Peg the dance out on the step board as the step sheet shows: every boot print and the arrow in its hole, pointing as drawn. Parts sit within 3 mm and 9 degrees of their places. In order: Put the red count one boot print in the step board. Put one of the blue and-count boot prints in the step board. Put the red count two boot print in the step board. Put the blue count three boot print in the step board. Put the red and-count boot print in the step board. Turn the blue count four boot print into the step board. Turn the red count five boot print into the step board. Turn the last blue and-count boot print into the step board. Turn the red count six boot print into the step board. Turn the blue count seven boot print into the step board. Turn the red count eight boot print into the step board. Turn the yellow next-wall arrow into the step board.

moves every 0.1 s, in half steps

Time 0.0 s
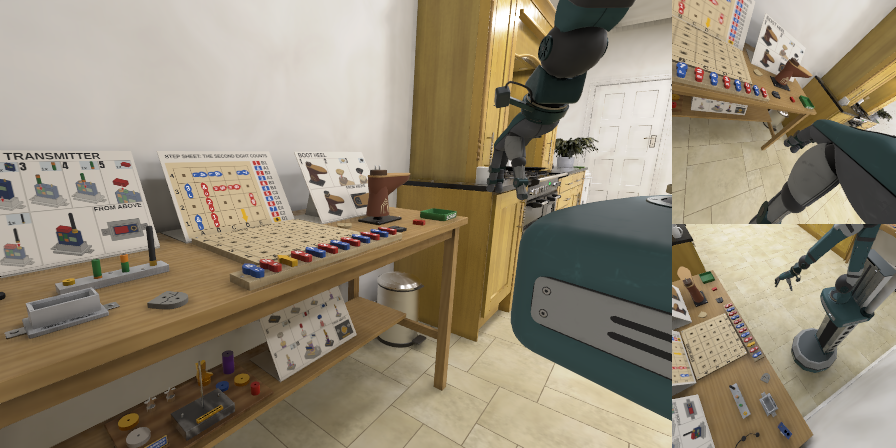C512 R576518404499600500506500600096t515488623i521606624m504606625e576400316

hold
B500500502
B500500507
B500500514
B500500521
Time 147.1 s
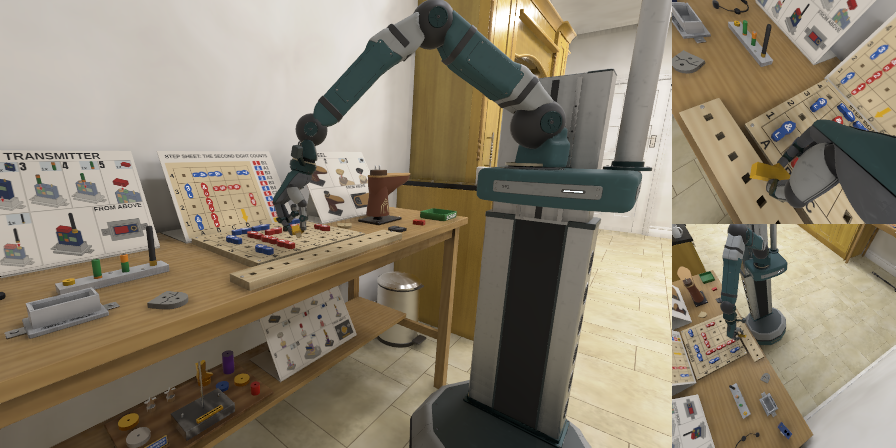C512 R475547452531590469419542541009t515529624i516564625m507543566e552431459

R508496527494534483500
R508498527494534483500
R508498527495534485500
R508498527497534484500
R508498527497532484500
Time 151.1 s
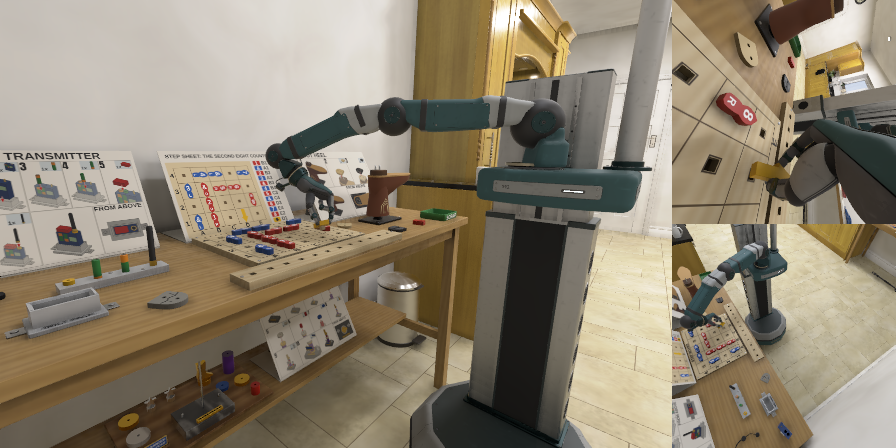C512 R490551495515586451595500530009t515530624i516563625m507545563e537479484

R500500496 B500500494
R499500494500498500500 B501500491
R498498490 B501500489
R498500486500496500500 B501500487
R498500481500496500500 B501500484
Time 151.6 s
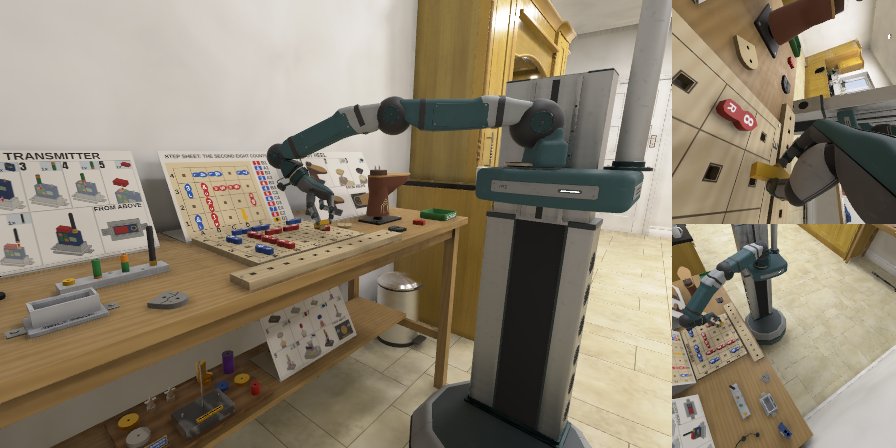C512 R490551497515586451596500528009t515530624i516563625m507546563e537478486

R497500479500496500500 B501500482
R496498476500494500500 B501500481
R496498471500494500500 B501500480
R496500467500492500500 B501500479
R494502463500492500500 B501500477
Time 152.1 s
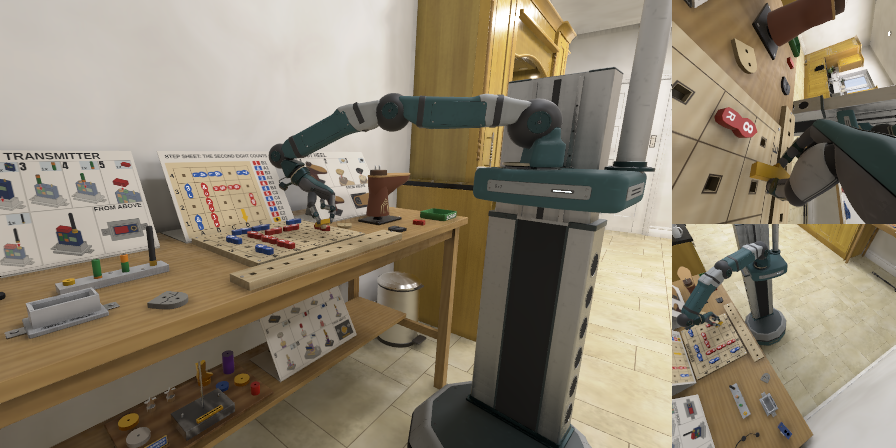C512 R491551500514586451596500527009t515530624i516563625m507546563e537476487

R494500461500492500500 B501500476
R495498460500492500500 B502500476
R495498459500490500500 B502500476
R494500457500490500500 B502500476
R492500458500490500500 B501500475
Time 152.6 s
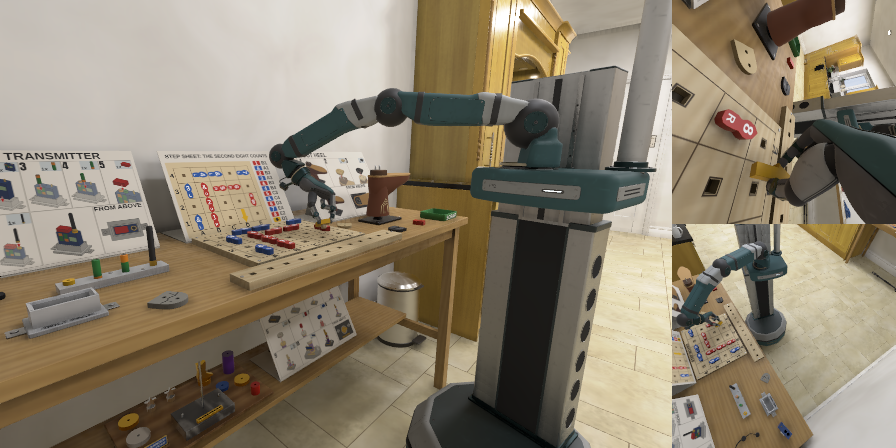C512 R491551500514586451597500526009t515530624i516563625m507546563e536472488

R493500459500490500500 B501500476
R492500458500490500500 B501500477
R494500457500490500500 B502500478
R495500459500492500500 B502500479
R494498461500492500500 B501500480
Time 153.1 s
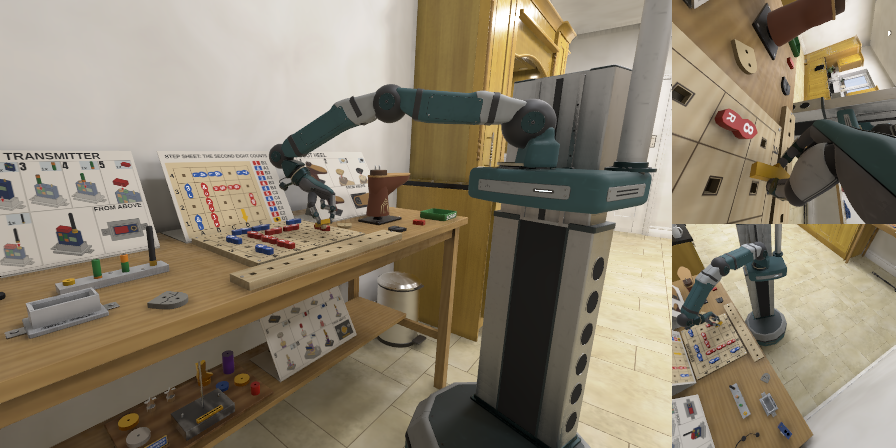C512 R491551500514586451596500526009t515530624i516563625m507546563e535470488

R493498464500492500500 B501500482
R493498466500492500500 B501500483
R494500468500492500500 B501500485
R495500469500494500500 B500500488
R497500473500494500500 B500500491
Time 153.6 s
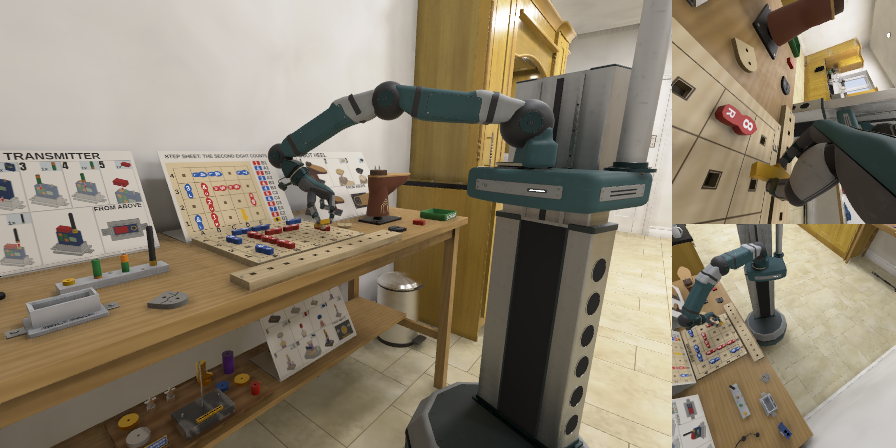C512 R490551498514586451596499527009t515530624i516563625m507546563e534468488

R496500477500494500500 B501500493
R496500482 B501500495
R496500486500496500500
R500500489
R500498491
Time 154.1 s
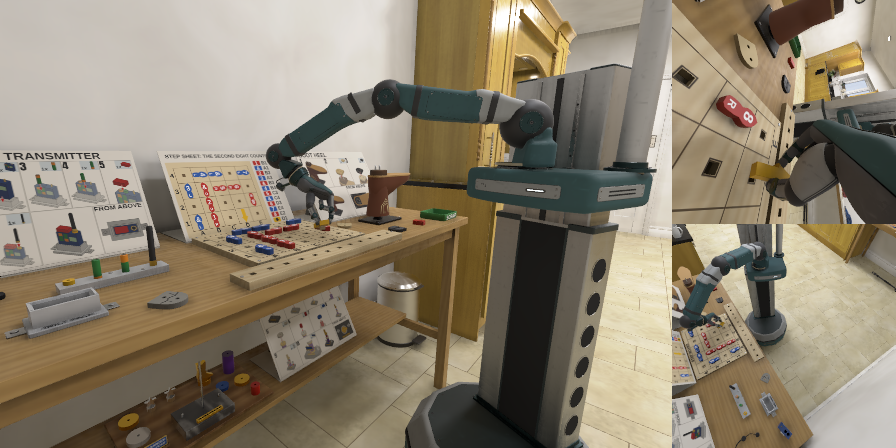C512 R490551496515586451596500530009t515530624i516563625m507546563e533467486

R499500494
R498500496
hold
hold
R498504505491496495500
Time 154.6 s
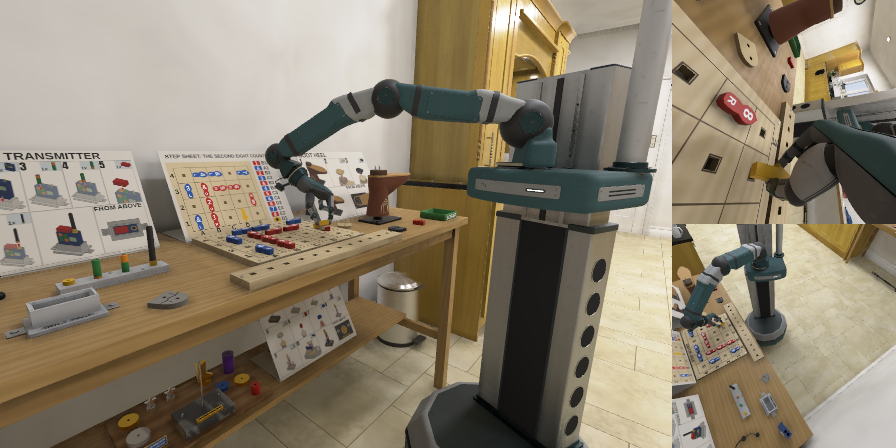C512 R490551495516586452595499530009t515530624i516563625m507546563e533467486

R497510508484492490500
R496518506
R499520503
hold
hold
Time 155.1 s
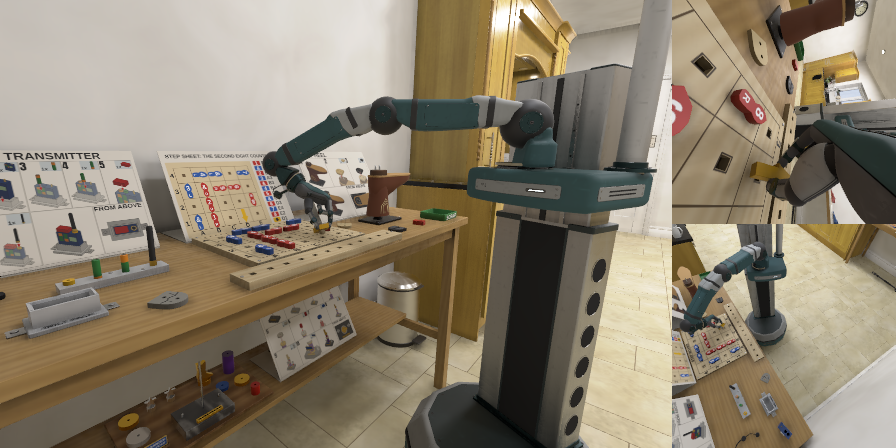C512 R489554496521582447594497533009t515530624i516563625m507546563e532478487

hold
R500506500
R500510500
R502510499
R503508497
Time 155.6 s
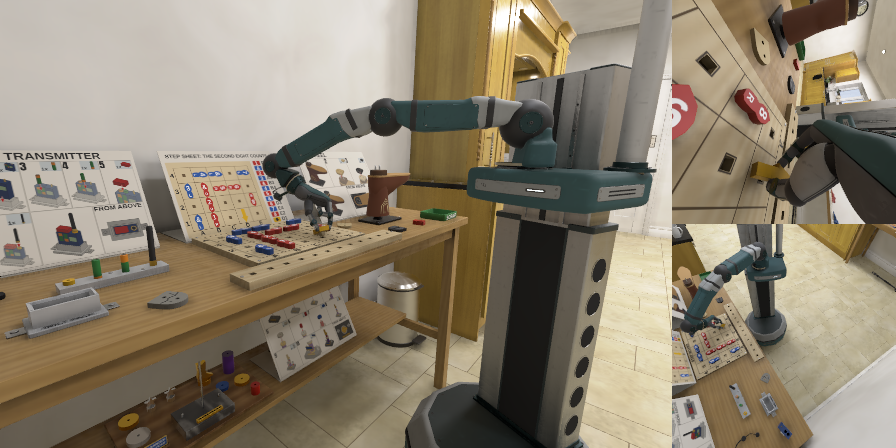C512 R489556496521582447594497533009t515530624i516563625m507546563e532479487

R502508495
R501508493
R502508495503500501500
R502508495
R502508495t501506499i501494498
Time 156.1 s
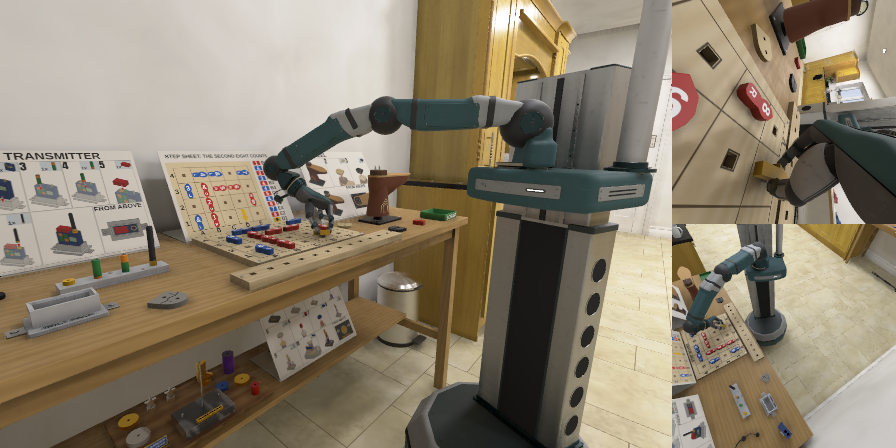C512 R490558494521583448594497534009t515530624i516563625m507546563e532478486

R502508495t500503500i500496499m500499501
R502508495t500503499m500499502
R502508495503500501500m500499503
hold
R500500500500500500500
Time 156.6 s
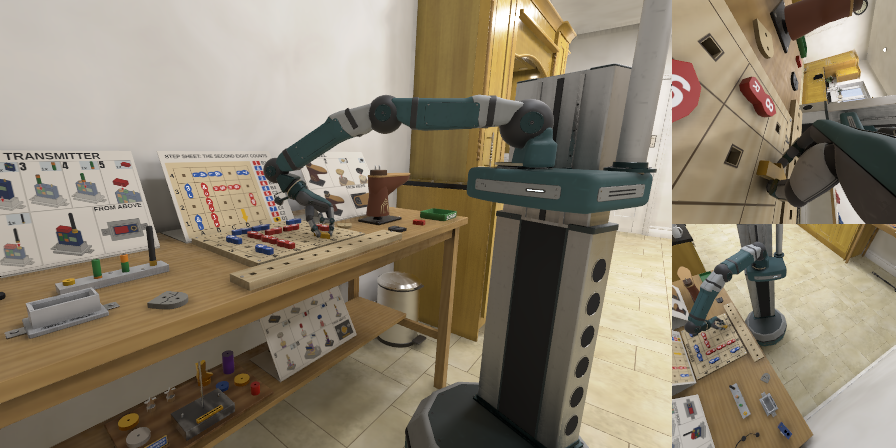C512 R490560493521583449594497534009t515529624i515563625m507544565e531477485

hold
hold
Rt501503499i501497499m500500501
R500498500t500501500i500499500
R500494500t500499500i500501500m500500499
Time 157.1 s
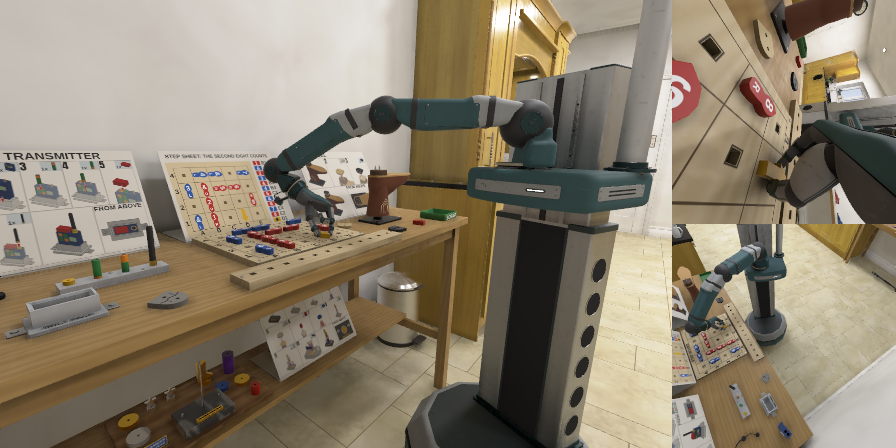C512 R490560493521583448594497534010t515529624i515564626m507544566e531478485

R500488500t500497500i500503500m500500499
R500476500t500495500i500504500
R502466499t500499500i500501500
R514454496t500492500i500509500m500499503
R528442494t501487500i500515500m500498504
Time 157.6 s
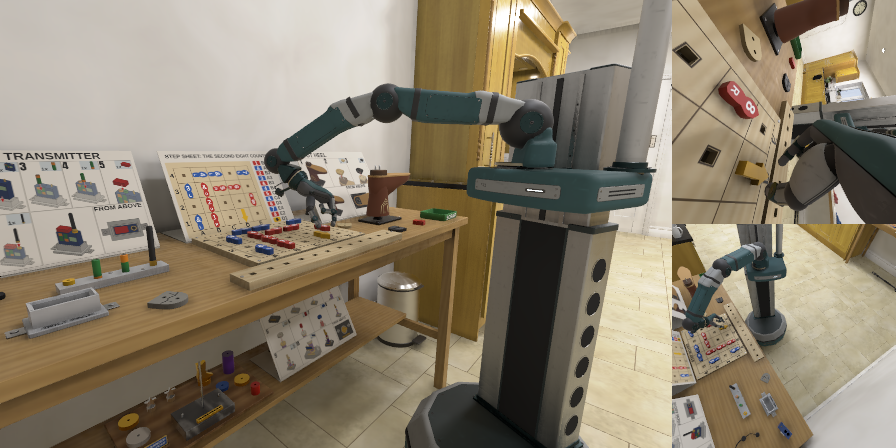C512 R492551493521583448594497534020t515522624i515571626m507543567e532470485

R542426490m499500506
R553414487t500492500m499501506
R561410484
R562412483
R556428484m500500501
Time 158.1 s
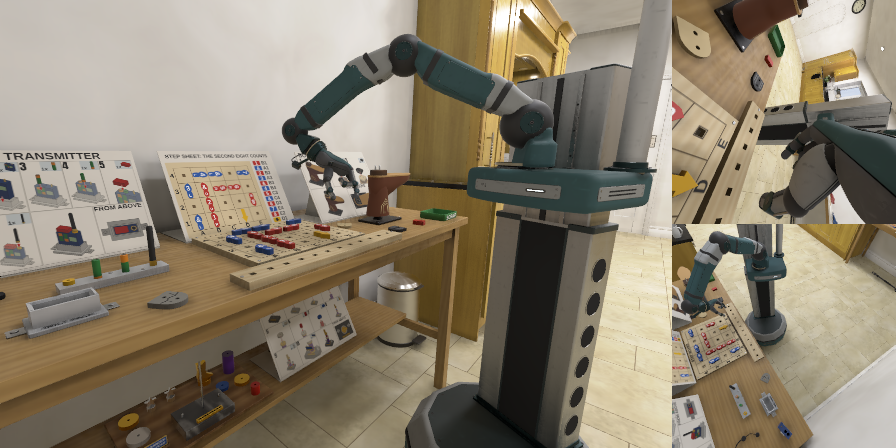C512 R507530490520583448594498533036t515512624i515582625m506544574e542442483

R544446487501500497500
R526470490
R509490496499500498500
hold
hold
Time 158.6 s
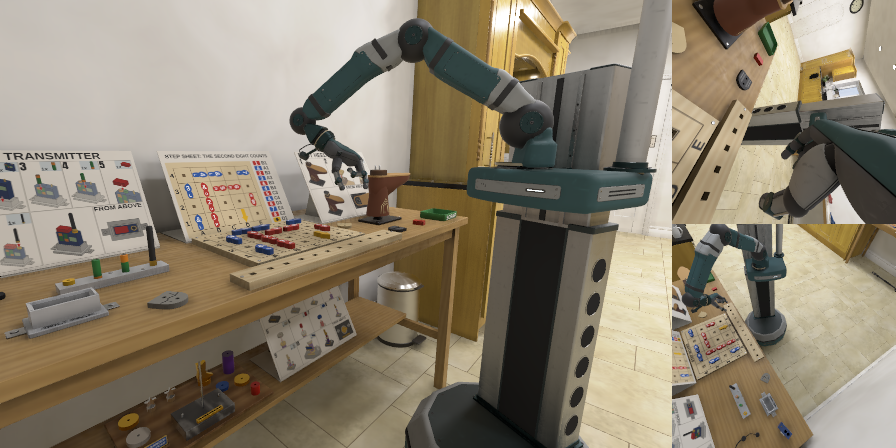C512 R511524488520583448594497533036t515512624i515582625m506544574e548433481

hold
hold
hold
hold
hold
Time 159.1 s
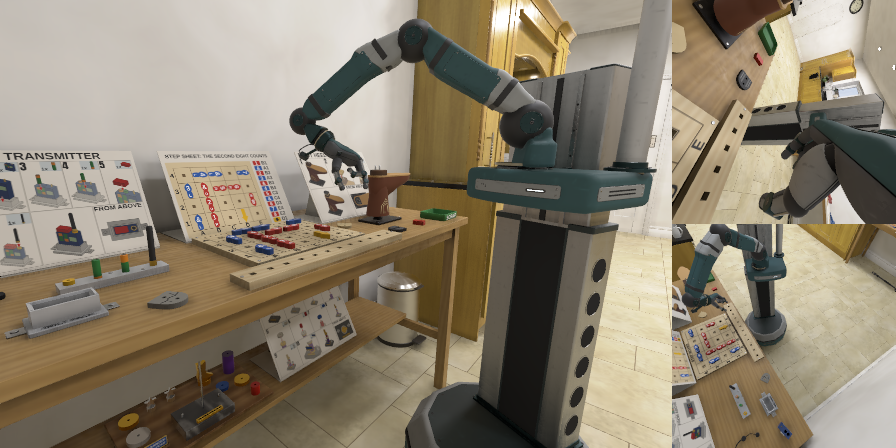C512 R511524488521583448594497533036t515512624i515582625m506544574e548433481

hold
hold
hold
hold
hold
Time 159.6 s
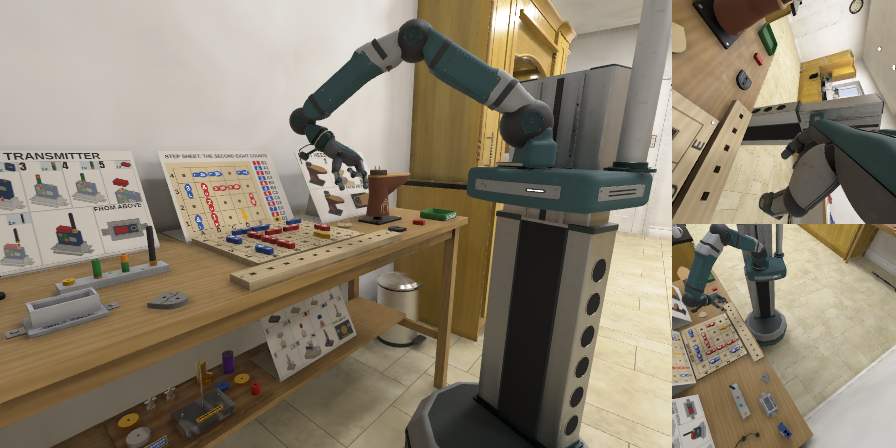C512 R511524488521583448594497533036t515512624i515582625m506544574e548433481

done
